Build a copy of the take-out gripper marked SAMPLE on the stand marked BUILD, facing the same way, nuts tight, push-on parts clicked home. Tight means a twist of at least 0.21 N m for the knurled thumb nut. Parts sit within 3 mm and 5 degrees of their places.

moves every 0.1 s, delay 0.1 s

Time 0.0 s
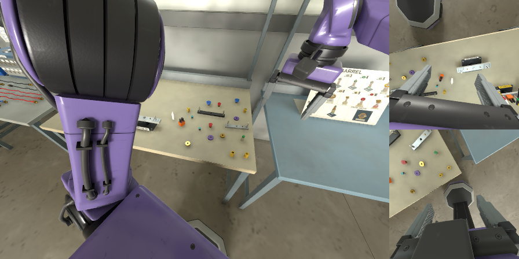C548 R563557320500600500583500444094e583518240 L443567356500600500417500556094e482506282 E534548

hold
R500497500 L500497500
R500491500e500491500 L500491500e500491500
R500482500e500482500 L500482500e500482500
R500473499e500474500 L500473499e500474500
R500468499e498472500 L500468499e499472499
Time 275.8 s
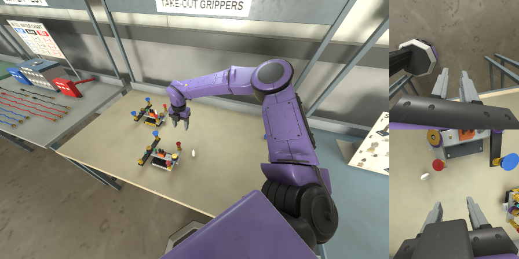C548 R489628367500600500406499534054e558542330 L372612240500600500428500570026e387582161 E470548

R567511505
R567511505
R567511505
R567511505e547506483
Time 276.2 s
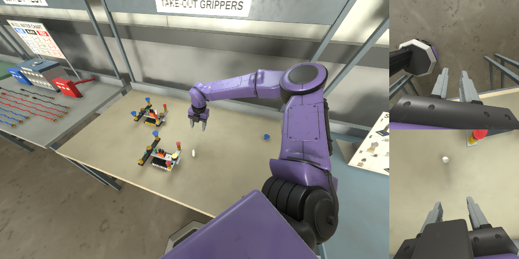C548 R512631369499600500406499534054e577543327 L372612240500600500428500570026e387582161 E470548

R567511505e546509481
R567510505
R567510505
R568511505
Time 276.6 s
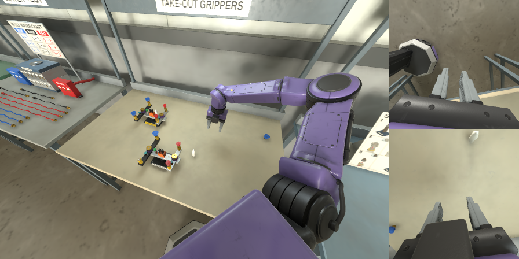C548 R535634371499600500406499534054e594548320 L372612240500600500428500570026e387582161 E470548

R568511505
R568511505
R565512505499499498500e523506478
R565513504e502473485
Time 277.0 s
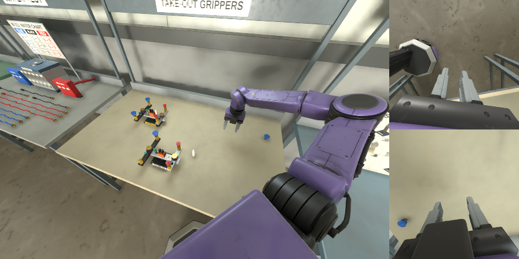C548 R558638373499600500406499533054e607556310 L372612240500600500428500570026e387582161 E470548

R567511505e488453491
R569509506501501499500e486458493
R569507506e490473495
R569509506e494487498
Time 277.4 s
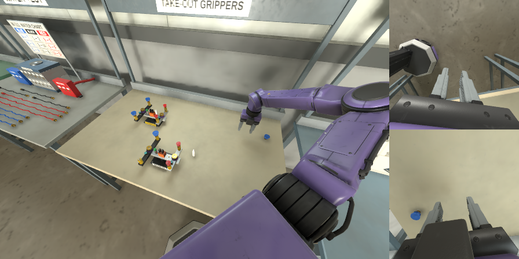C548 R581642375500600500406500533054e604543308 L372612240500600500428500570026e388582162 E470548

R568510506e495494502
R567510506e494499506
R564511505e494504509
R556516504500500499500e495511512
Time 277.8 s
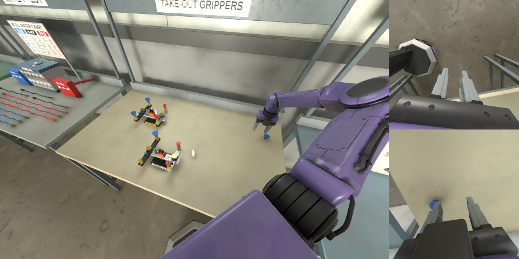C548 R604645377500600500406500533054e602542309 L372612240500600500428500570026e387582161 E470548

R546522503e500519512
R529524502
R515522501
R504514501
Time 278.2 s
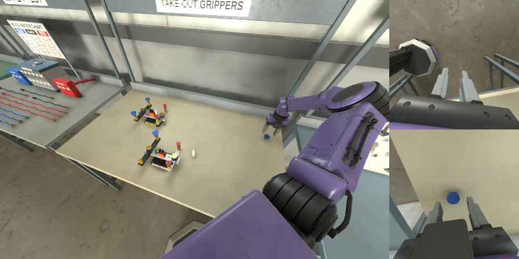C548 R616653378500600499406500533054e602548312 L372612240500600500428500570026e387582161 E470548

hold
R499502500
hold
hold
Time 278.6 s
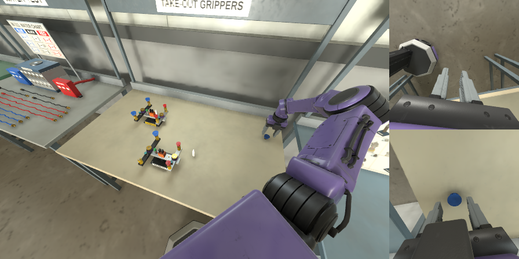C548 R617655379500600500406500533054e603550313 L372612240500600500428500570026e387582161 E470548

R500505499
R499510499
R498516498
R499520499
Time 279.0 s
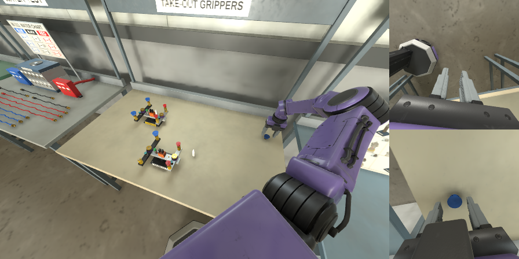C548 R617658378500600500406500533054e603551313 L372612240500600500428500570026e387582161 E470548

R500518499
R500514500
hold
R499503500
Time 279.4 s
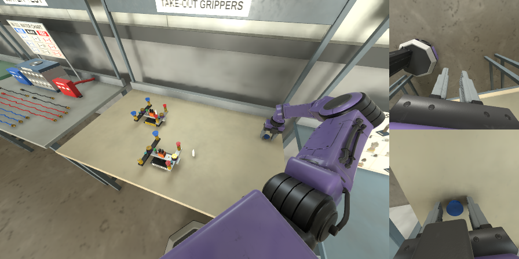C548 R616663378500600500406500533054e603555314 L372612240500600500428500570026e387582161 E470548

hold
R500500500500500500460
R500500500500500500460
R500500500500500500460
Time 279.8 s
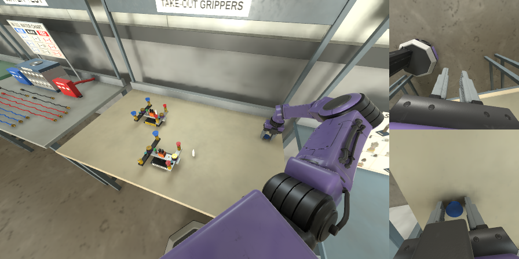C548 R616663378500600500406500533032e604555314 L372612240500600500428500570026e387582161 E470548

R500500500500500500490
R500500500500500500490
R500500500500500500490
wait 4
R500493500
R497485499
R485475496
R470470492
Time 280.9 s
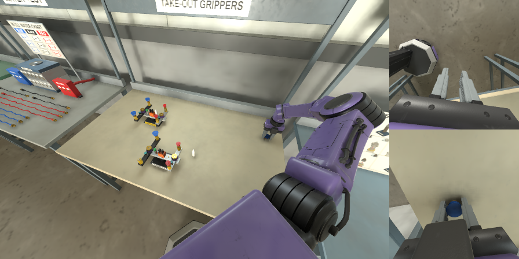C548 R616660378500600500406500533032e603551313 L372612240500600500428500570026e387582161 E470548

R455473487
R444479484e479462497
R439484482e476465499
R436486482
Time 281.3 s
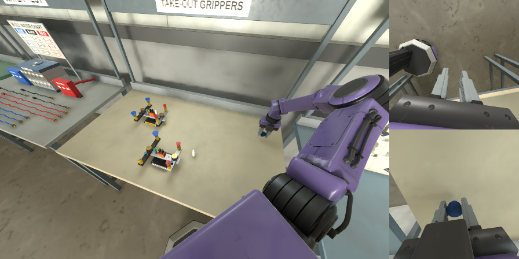C548 R600651374501600500406501533032e596538312 L372612240500600500428500570026e387582162 E470548

R436487481
R436487481
R436487481
R436487482e470478501
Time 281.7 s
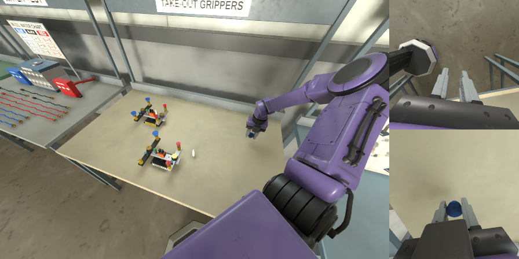C548 R578647367501600500406501534032e587529312 L372612240500600500428500570026e387582161 E470548

R436487482e468480501
R436487482e467482501
R436486482e468484500
R436486482e467485499
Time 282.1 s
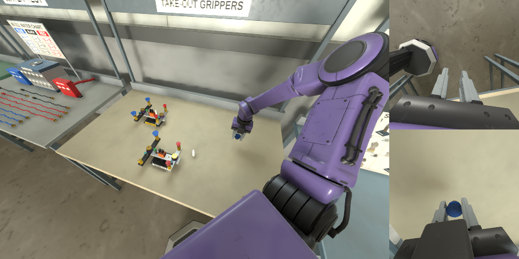C548 R556642361501600500406501534032e576522312 L372612240500600500428500570026e387582161 E470548

R436487482e467487499
R436487482e467489499
R436487482e466491498
R436486482e466492497
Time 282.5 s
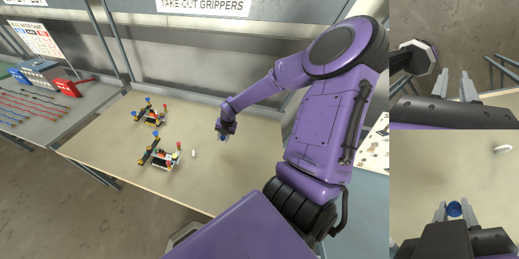C548 R534638354501600500406501533032e563517311 L372612240500600500428500570026e387582161 E470548

R436487482e466494497
R436487482e466495497
R436487482e465497496
R436487482e465498495
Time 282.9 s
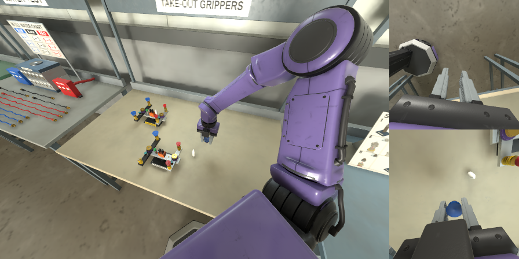C548 R512633348501600500406501534032e551515310 L372612240500600500428500570026e387582161 E470548

R435488482e469503499
R435490482e471507502
R435492482e468509503
R435495483e463510500
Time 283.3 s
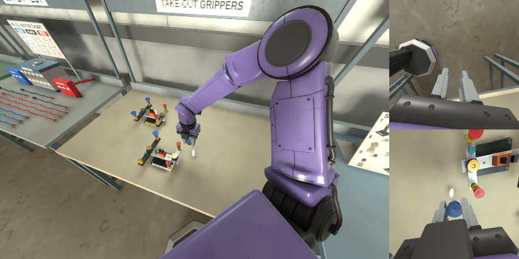C548 R490629341501600500406501533032e539517309 L372612240500600500428500570026e387582162 E470548

R434497483e459512497
R434499482e457515495
R434499482e457517494
R435500482500499501500e460521497
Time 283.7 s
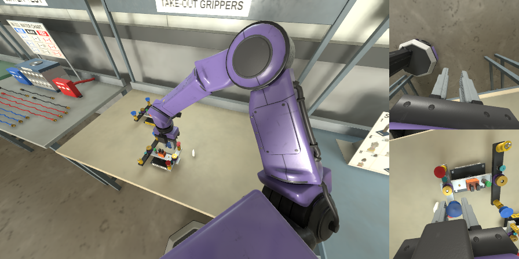C548 R467628335501600500406501533032e524521308 L372612240500600500428500570026e387582161 E470548

R435500482e462525499
R436501483e464530501
R442504485e467532501
R451509487e472533503
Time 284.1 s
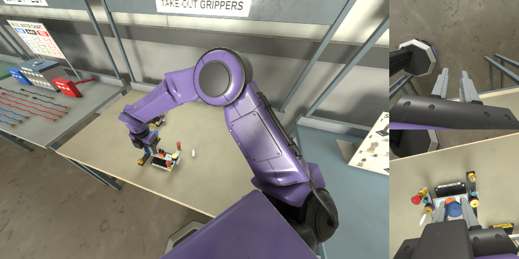C548 R445629329501600499405501533032e511531307 L372612240500600500428500570026e387582161 E470548

R469514492e482528506
R485516497e491520507
R496512501
hold
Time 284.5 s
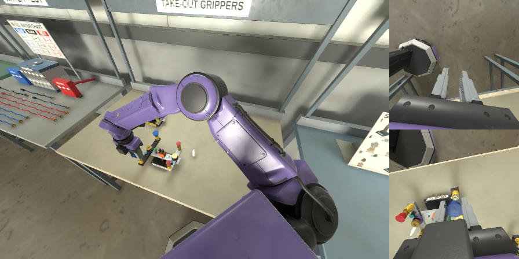C548 R435633325501600500405501533032e506539309 L372612240500600500428500570026e388582161 E470548

hold
hold
R500503500
R500506501
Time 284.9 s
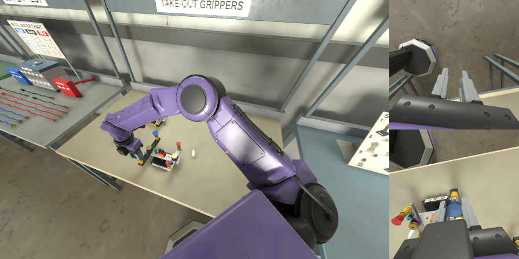C548 R434634326500600500405501533032e506539309 L372612240500600500428500570026e387582162 E470548

R501508501
R500508501
R500507500
R500507500
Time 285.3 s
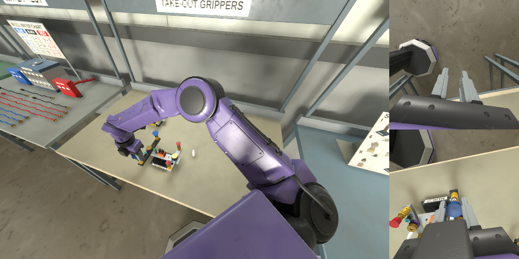C548 R434637326501600500406501533032e505541310 L372612240500600500428500570026e387582161 E470548

hold
hold
hold
hold
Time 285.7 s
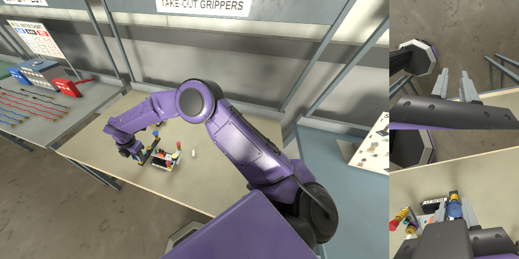C548 R434638326500600500406501533032e505542310 L372612240500600500428500570026e387582161 E470548

R500502500
R500505500
R500508500
R500509500
R501511500
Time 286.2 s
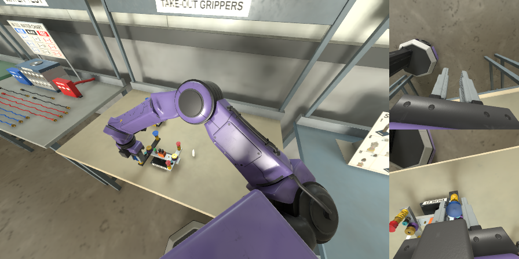C548 R434639326500600500406500533032e504542310 L372612240500600500428500570026e387582162 E470548

R501513500
hold
hold
R500509500
R500505500
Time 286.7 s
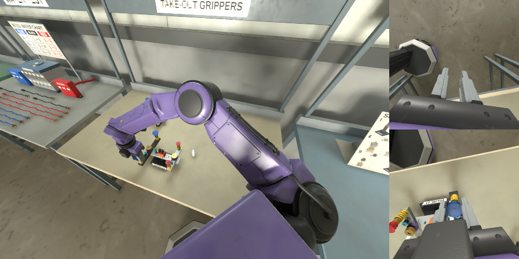C548 R434639327500600500406500533032e504543311 L372612240500600500428500570026e387582162 E470548

R500501500
R500497500
R501496500
hold
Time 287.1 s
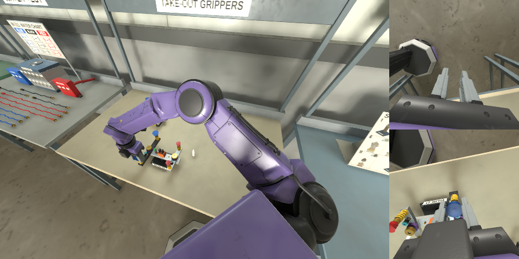C548 R434639326501600500406501533032e505542310 L372612240500600500428500570026e388582161 E470548

hold
hold
R500496500500500500513
hold
hold
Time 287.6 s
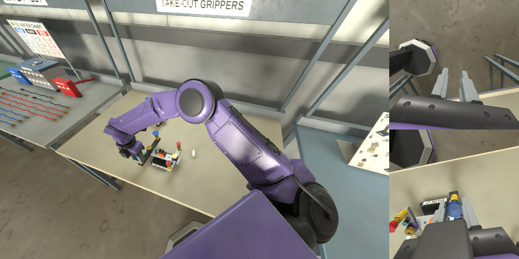C548 R434638326500600500406500533045e505542310 L372612240500600500428500570026e387582161 E470548

hold
R501498500
R501492500
R502479500
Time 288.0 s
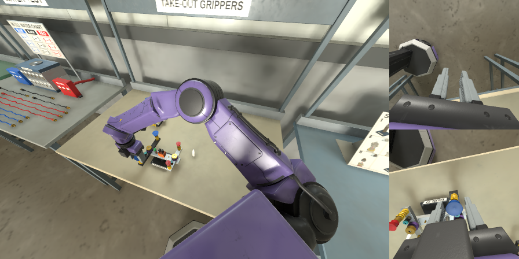C548 R434638326501600500406501533045e506541310 L372612240500600500428500570026e388582161 E470548

R504465501500498500500
R514461504500494500492
R528470509500487500500e528473504
R541484512500482500500e535476509
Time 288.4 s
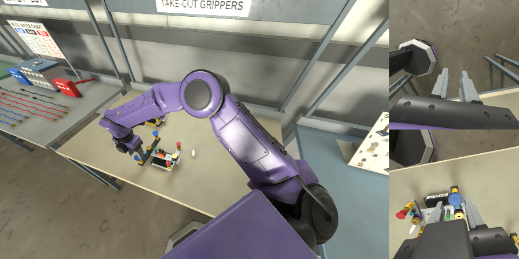C548 R437627327500600500404500529037e512533310 L372612240500600500428500570026e388582162 E470548

R548496515500479500500e538481513
R550502515499478500500e539486515
R550505516499477499500
R550506515500477499500
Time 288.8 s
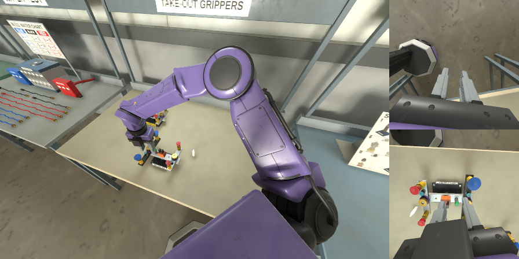C548 R453625332500600500400500504037e525528315 L372612240500600500428500570026e387582161 E470548

R549506515500478499500
R549505515500478499500
R549505515500478499500
R550505515500478500500
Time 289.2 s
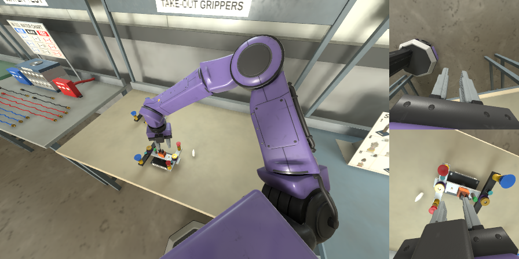C548 R470627337500600500403500477037e540526319 L372612240500600500428500570026e387582161 E470548

R550506515500478500500
R549505515500478500500e540499502
R549506515500478499500
R544511514500480499500
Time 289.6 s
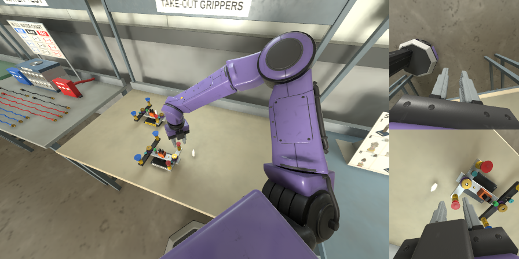C548 R487629343500600500413500452037e554526320 L372612240500600500428500570026e387582161 E470548

R537521511500483499500
R526531508500488499500
R514537505
R505536502
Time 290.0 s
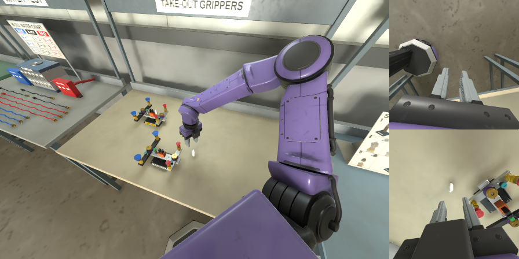C548 R499636347500600500424500435037e560530323 L372612240500600500428500570026e387582161 E470548

R501529500
R500519500
R501510500
hold
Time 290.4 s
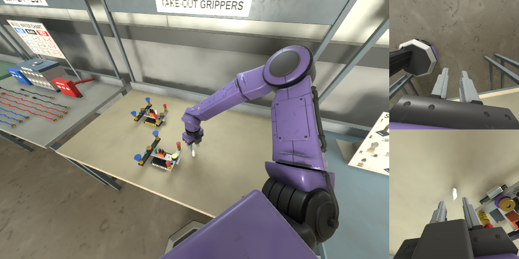C548 R500646347501600500424501435037e557534326 L372612240500600500428500570026e387582161 E470548

hold
hold
hold
R500505499
R500511499
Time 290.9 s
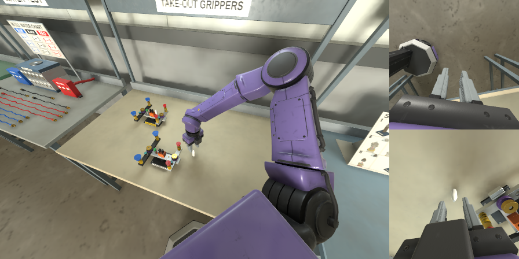C548 R500646347501600500424501435037e557534326 L372612240500600500428500570026e387582161 E470548

R501521499
R500528500e487513508
R501530500e486515508
R500528500e487514507
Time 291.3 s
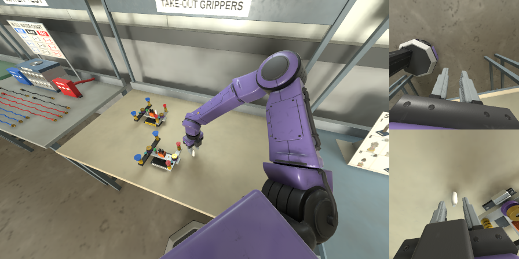C548 R500654347501600500424501435037e553538329 L372612240500600500428500570026e387582161 E470548

R500521500e491512506
R500515500e494508504
hold
hold
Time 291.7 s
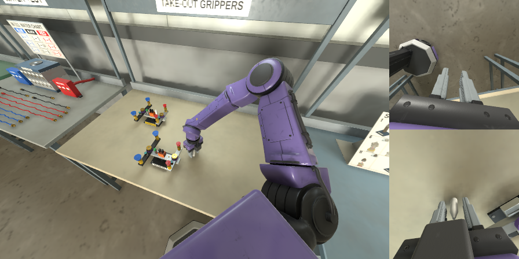C548 R500661347501600500424501435037e551541330 L372612240500600500428500570026e387582161 E470548

hold
R500500499500499500463
hold
hold
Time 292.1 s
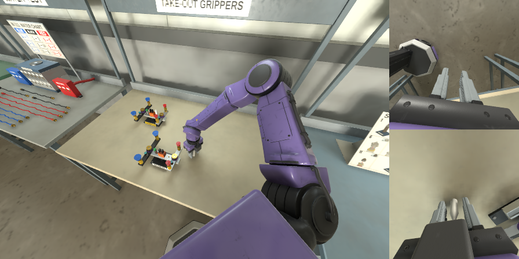C548 R500661347501600500424501435015e551541330 L372612240500600500428500570026e387582161 E470548

R500500500
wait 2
R500494500
R500487500
R499472500
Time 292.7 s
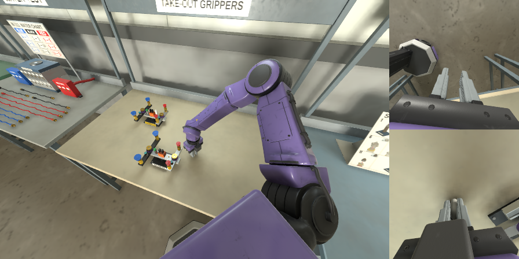C548 R500660346501600500424501434015e551540330 L372612240500600500428500570026e387582161 E470548

R497460499500499500500
R492450497500497500500
R485446495500493500500
R477446492499490500500e502477485
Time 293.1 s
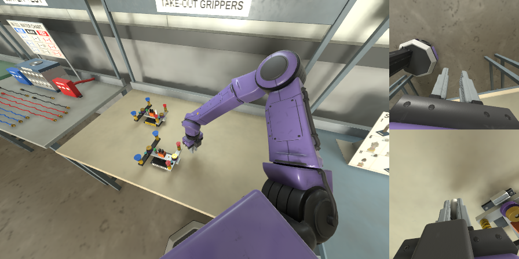C548 R498647346500600501426501433015e556533325 L372612240500600500428500570026e387582161 E470548

R470449490499486500500
R463459488499483499500
R458471486500481499500
R454486485500479500500
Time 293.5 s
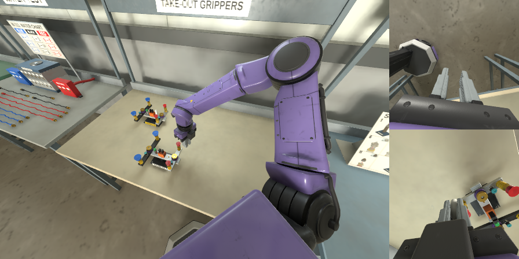C548 R488630343501600500439501421015e552527322 L372612240500600500428500570026e387582162 E470548

R453500485500479501500
R456512486500480501500
R462520488500483501500
R475528492500488501500
